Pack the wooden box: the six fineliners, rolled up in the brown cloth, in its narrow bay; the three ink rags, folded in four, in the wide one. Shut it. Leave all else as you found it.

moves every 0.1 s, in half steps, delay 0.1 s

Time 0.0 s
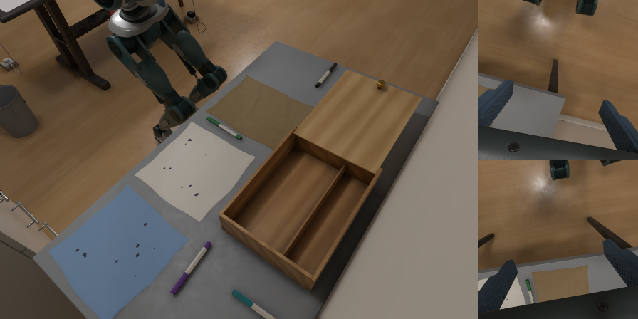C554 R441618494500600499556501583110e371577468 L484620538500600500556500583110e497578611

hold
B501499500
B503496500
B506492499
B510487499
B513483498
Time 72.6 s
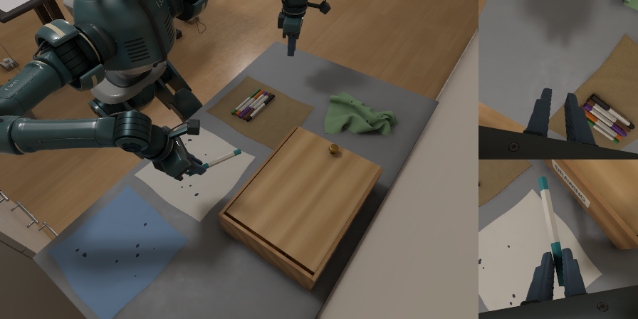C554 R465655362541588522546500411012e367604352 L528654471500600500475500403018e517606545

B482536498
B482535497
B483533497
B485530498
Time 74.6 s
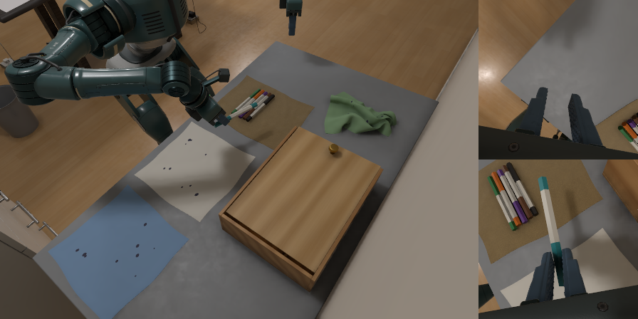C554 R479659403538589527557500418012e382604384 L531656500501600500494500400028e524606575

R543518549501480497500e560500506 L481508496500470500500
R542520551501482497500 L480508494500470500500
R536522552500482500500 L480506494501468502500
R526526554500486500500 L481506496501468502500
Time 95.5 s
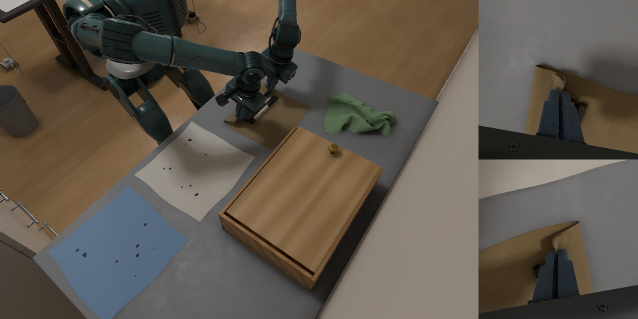C554 R487678423481597516426475562003e428596403 L511677454481597516575525438002e521605518

R509502491 L509502491
R508500492501500502500 L508500494501502502500
L505500496
hold
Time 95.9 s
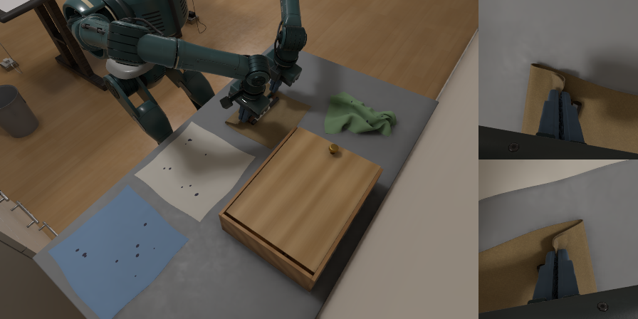C554 R489678421479596517426473562003e430598404 L513677452479596518574527438002e521607515

hold
hold
R502500499500500500525 L500500500500498500526
R502500499499500498500
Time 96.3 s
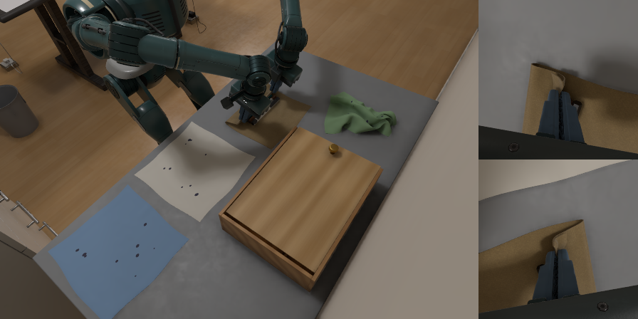C554 R489678421479596517426472562003e430598404 L513677452479596518574527438002e520607515

L502500499499500498500
R502500499498500496500 L502500499498500496500
R502500499497500497500 L504500498497500497500
R501500497497500497500 L504500498497500497500
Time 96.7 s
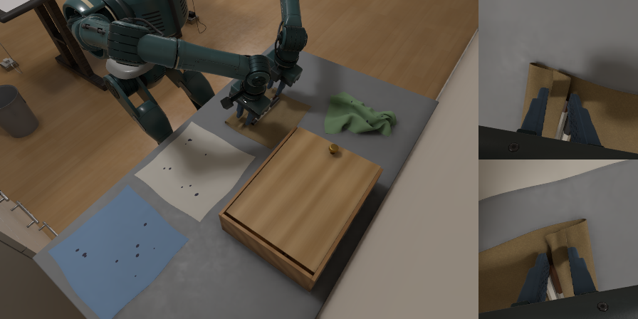C554 R490678421480597517426474562028e430598404 L513677452480597517574526438028e520607515

R504500498
R503500497498500496500 L502498499498500496500
L504498498
R502498499497500497500 L504500498497500497500
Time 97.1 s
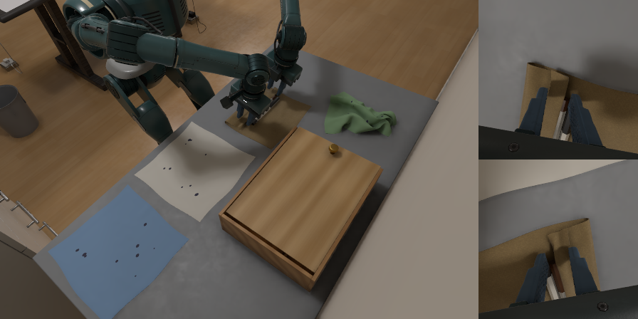C554 R490678421482597515425477562028e430597404 L514677451482597515575523438028e521606516

R504498498497500497500
L502500499498500496500
R501500497498500496500 L501500497498500496500
R501500497 L501500497
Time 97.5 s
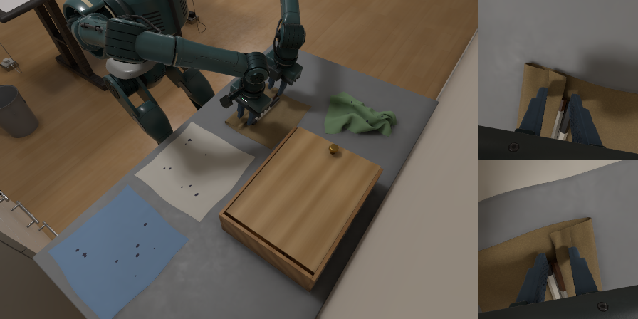C554 R491678420484598513425479563028e429596404 L515677451484598513575521438028e521606516

R502500499497500497500 L502500499497500499500
R502500499 L502500499
R502500499 L502498499499500498500
R502500499499500498500 L501500497499500498500
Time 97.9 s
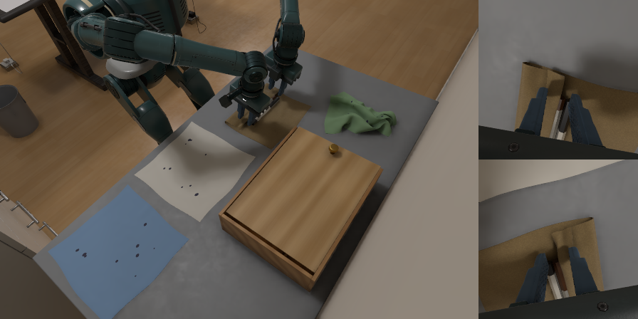C554 R491678420486598511424482563028e429595404 L515677451486598512576519437028e521605517

hold
L500500500
hold
hold
R498500501499500498479 L499500503499500498478
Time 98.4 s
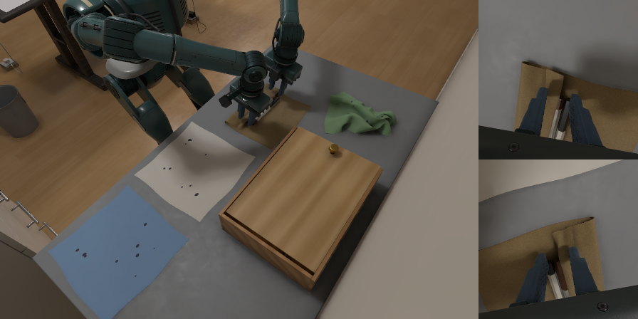C554 R491678420487599511424483563028e429595404 L515677450486598512576518437028e521605517

R494498501498500496500 L498500505497500497500
R490498502496500495500 L496498511496500495500
R487498506496500495500 L494498511495500493500
R487498506495500493500 L494498511495500493500
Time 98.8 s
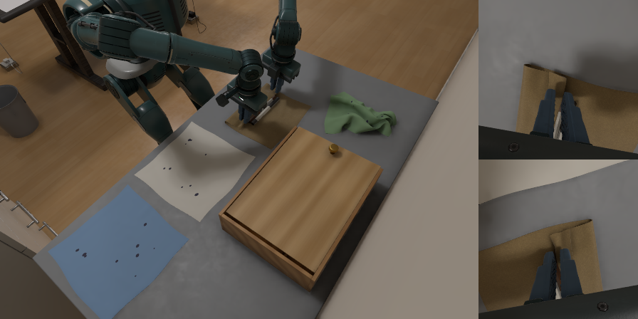C554 R490677420490599509424486563003e427593404 L514677452489599509576514437005e522604519

R486500504495500493500 L495498513495500493500
R486500502495500493500 L495498513493500494500
R486498504495500493500 L494498511493500494500
R486498504495500493500 L494498511495500493500
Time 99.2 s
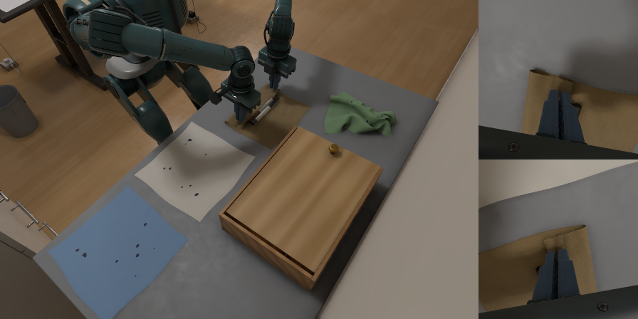C554 R487677421495600505423492564003e424590403 L513676455494600505577508436002e523602523

R486498504493500494500 L495498513494500492500
R487500506493500494500 L493500514495500493500
R487502506496500495500 L493502514496500495500
R488504507 L491504510
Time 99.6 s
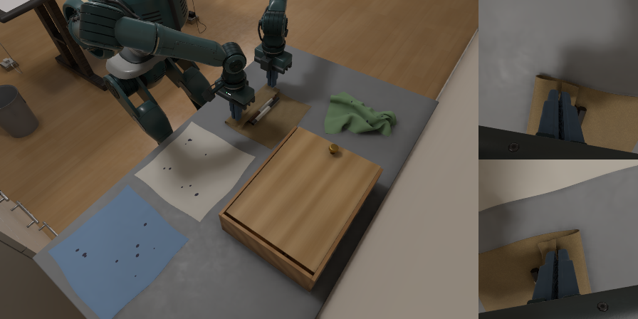C554 R484677422499600501423499564003e421586403 L512676457499600501577501436002e523599527

R488506507 L491506509499500498500
R491506509 L491506509e498494501
R492504506 L492504508e498494501
Le498496501
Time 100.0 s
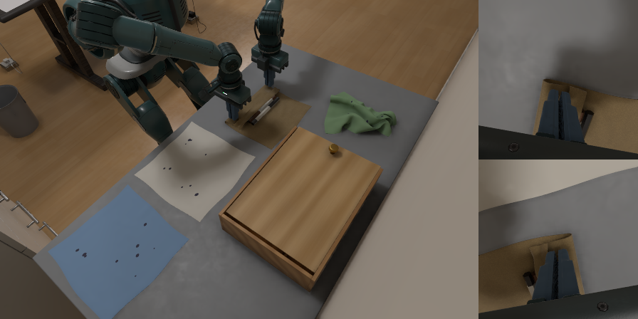C554 R481678424500600500423499564003e419585402 L510677459500600500577499436002e524598529

hold
hold
hold
R501504502 L499504498
R501508502499500498500 L499508498
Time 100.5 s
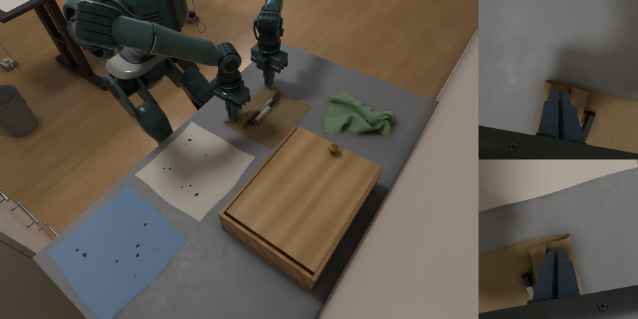C554 R481678424500600500423499564003e419585402 L510677460500600500577500436002e523598529

R501512502 L500512500
R500514500 L500514500
R502514499 L502514499
R505512498 L505510496500502500500
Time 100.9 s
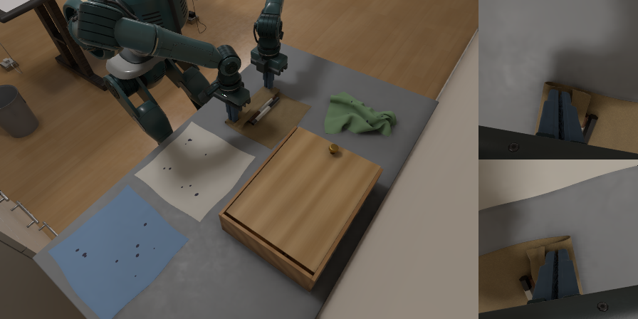C554 R481681424500600500423500564003e420586402 L510680459500600500577500436002e524599528

R508506494 L510506493
R511502491 L511504491
R513500490 L511502491
R511502491 L513500490
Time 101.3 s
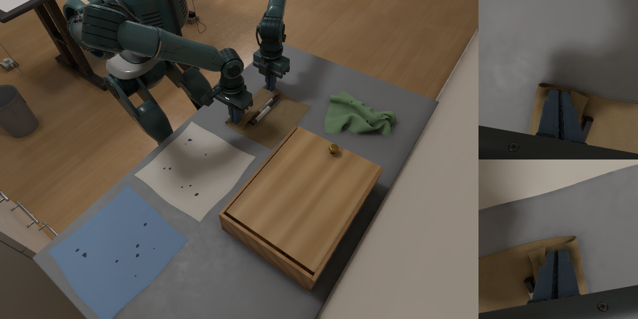C554 R483682423500600500423500564003e421588402 L512681458500600500576500436002e524600527

R510500489 L513500490
R512500488 L512500488
R513500490 L510500489
R513500490 L513500490
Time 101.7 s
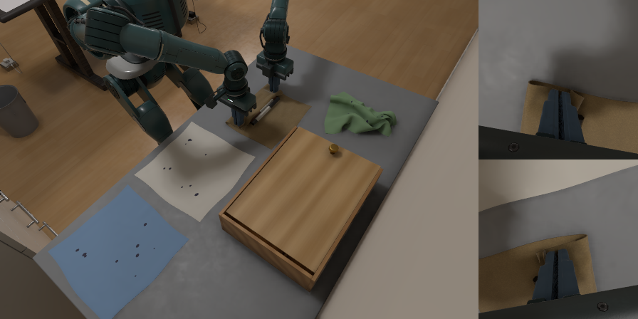C554 R486682420500600500423500564003e422589402 L514681456500600500576500436002e523601526

R513500490 L513500490
R513500490 L513500490
R513500490 L511500491
R513500490 L511500491
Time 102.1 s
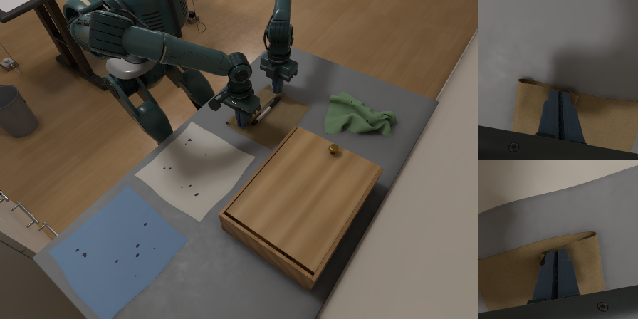C554 R489682418500600500423500564003e423591402 L517681453500600500576500436002e523602524

R513500490 L512500488
R510500489 L513500490
R510500489e502512495 L513500490
R511498491e503518492 L511498491
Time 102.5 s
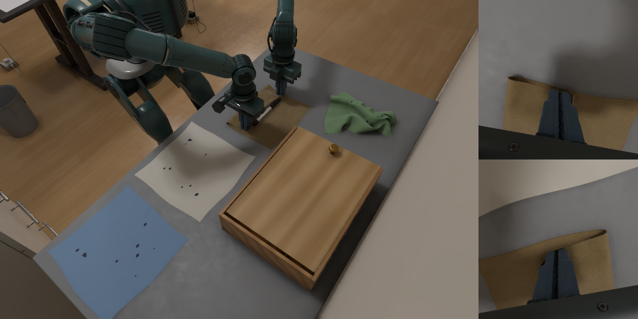C554 R491682416500600500423500564003e425592402 L520681451500600500576500436002e523603523

R511496491e503512497 L511496491
R511494491e502506499 L509494491
R508490492 L508492492
R507492495 L507492495
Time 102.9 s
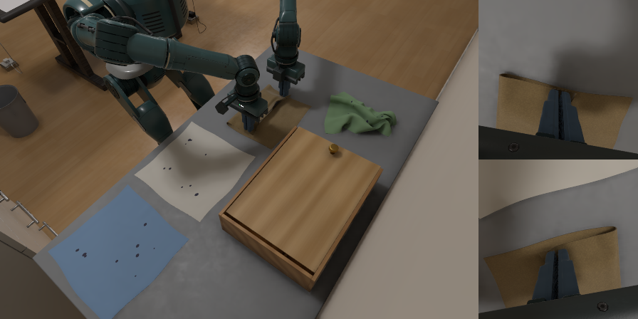C554 R494681414500600500423500564003e425595402 L522680449500600500576500436002e522604521

R507494495 L505494498
R505496498 L505494498
hold
hold
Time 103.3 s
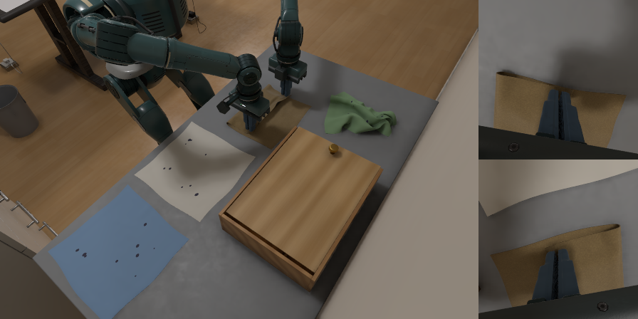C554 R495680413500600500423500564003e426595402 L523679448500600500576500436002e522604521

hold
R510496493498500501523 L509498490500500500523
R522492486 L519494479
R531492482 L526492471500498500500
R537494479 L529494467
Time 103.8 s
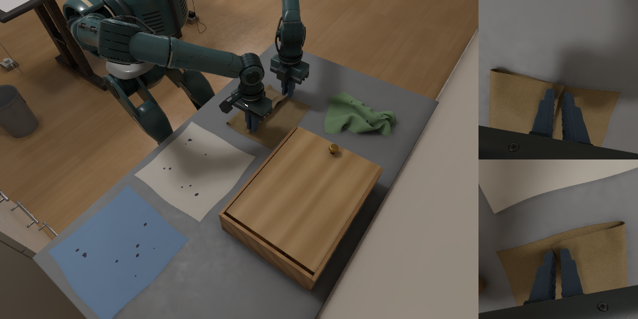C554 R497679412500600499423501564013e427596403 L525678446500600500577500436015e521604519

R538498477 L530498463
R537504475 L530504463
R535510476 L528510464
R530514480 L524514470
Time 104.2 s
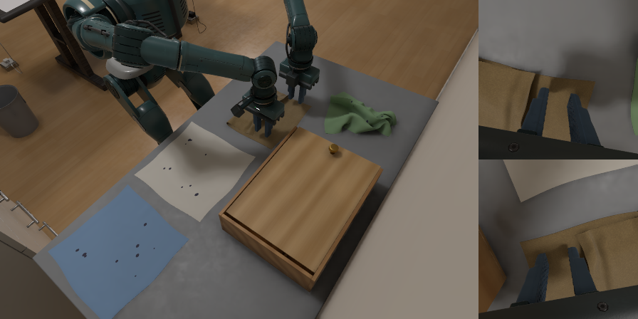C554 R505678407500600500423500564026e433600406 L531678439500600500577500436025e518608511

R520518487 L515518480
R510518493 L509518490
R503512497 L505512496
hold
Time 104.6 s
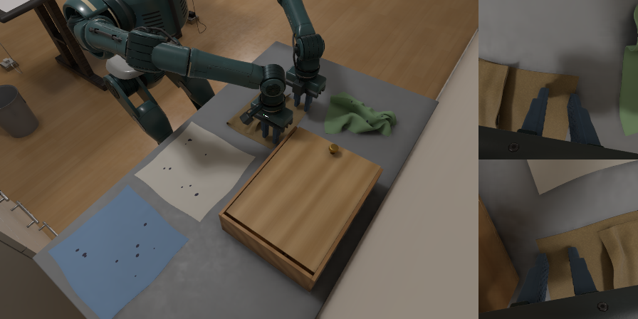C554 R510682404500600500423500564026e437606408 L535681434500600500577500436025e515613505

L500500500
R500500500
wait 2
R500502500
R500504500 L500504500
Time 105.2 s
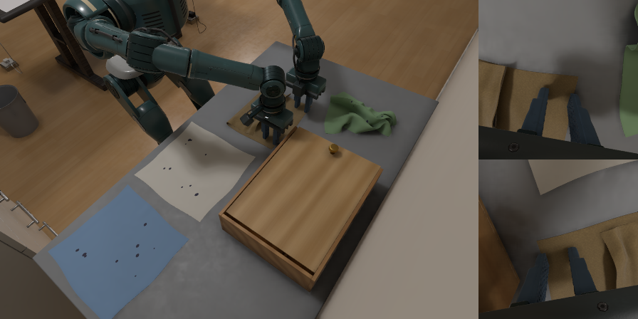C554 R510682404500600499423501564026e437606408 L535682434500600500577500436025e515613505

R500506500 L500506500
R500508500 L500508500
R500508500 L500506500
R500508500 L500506500
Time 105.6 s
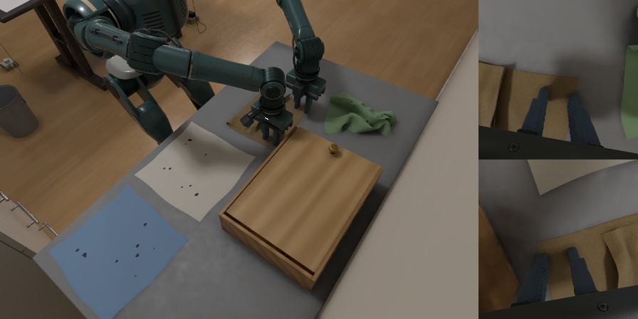C554 R510684404500600499423501564026e437607408 L535683434500600500577500436025e515613505

L500508500
R500510500
hold
R500508500
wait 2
R500508500501500502490 L500508500503500501490
R500508500501500502490 L500508500503500501490
R498508501501500502490 L498508501500500500490
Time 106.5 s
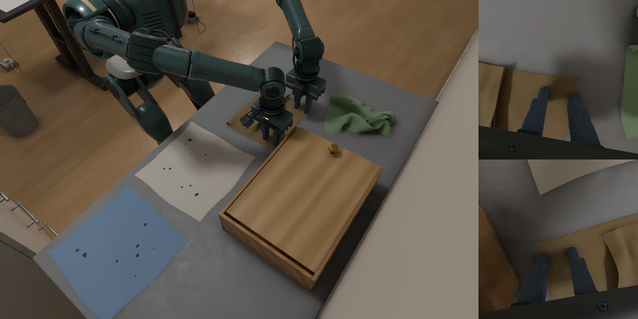C554 R510684404500600499423501564022e437607408 L535683434500600500577500436023e515614504

R498508501501500502492 L499508503500500500492
R498510501501500502494 L499506503501500502493
hold
R498508501 L500508500
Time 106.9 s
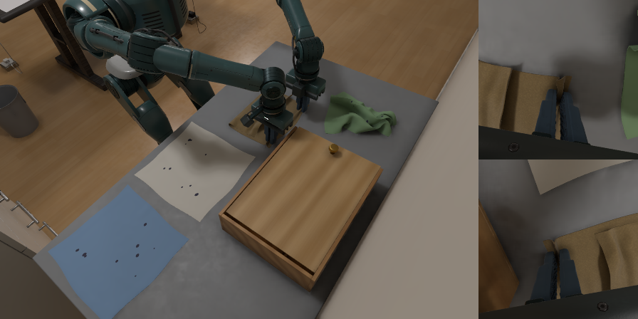C554 R510684404500600499423501564006e437607408 L535683434500600500577500436007e515614505

hold
hold
hold
hold
hold
hold
R500510500
hold
hold
R500508500
hold
hold
hold
L500506500
hold
L500508500
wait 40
R498504501 L500502500
R498500501 L501498502
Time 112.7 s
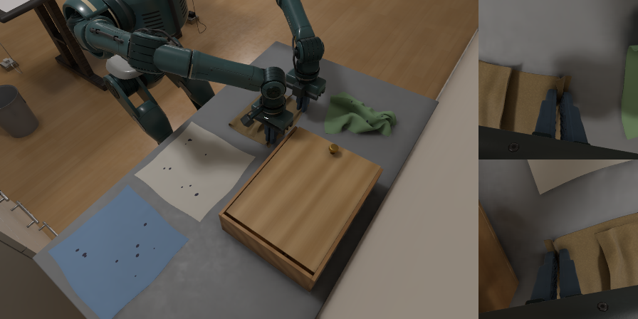C554 R510684404500600499423500564005e438607408 L535683434500600500577500437007e515614505

R498492501502500499500 L499490503502502499500
R496484502 L497482503
R496480502502500499495 L496478502
R497478503 L496480502
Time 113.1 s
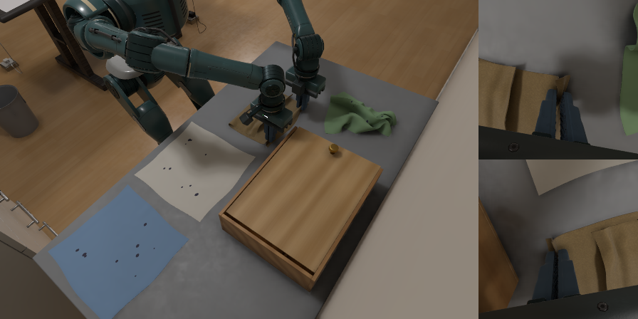C554 R509681404500600500423500564003e437606408 L534680434500600501577500436007e515612505

R495480504 L495480504
R493480505 L493480505
R493480505 L493482505
R494480507 L493482505
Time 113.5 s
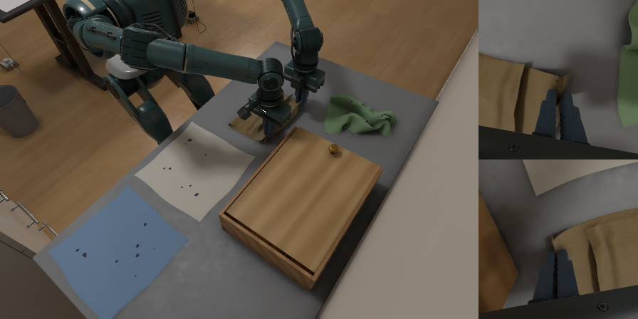C554 R508677405500600500423500564002e435603407 L533676435500600501577500436007e516609507

R492484508 L492482508
R492484508 L491484509
R491482509 L490484507
R488484507 L490482507
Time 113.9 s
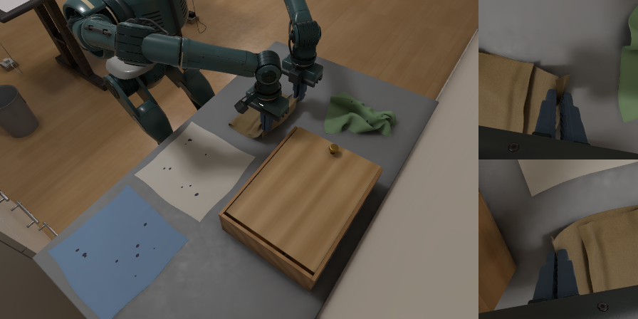C554 R506673407500600500423500564002e433599406 L532672437500600501577500436007e517606509

R488484507 L491484509
R491486509 L491486509
R489486509 L489486509
R487486510 L487486510
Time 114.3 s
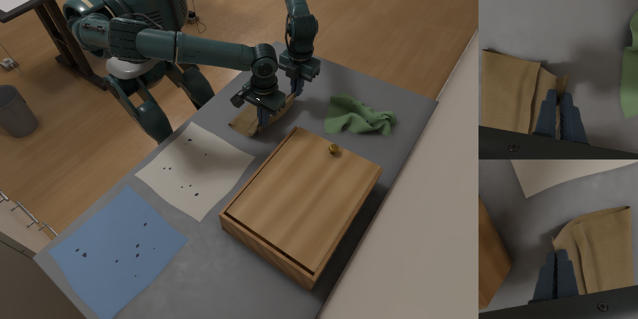C554 R504670409500600500423500564002e431596406 L529669438500600500577500436007e517604511

R487486510 L487486510
R488488512 L487488510
R489490509 L489490509
R491492509 L491492509
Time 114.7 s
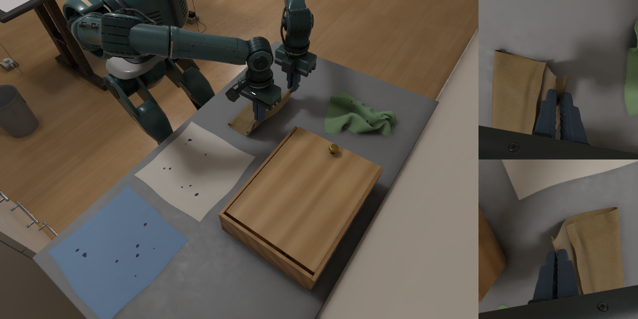C554 R501667411500600500423500564002e428593405 L527666441500600501577500436007e518601514

R493494505 L493494505
R495494504 L495494504
hold
hold
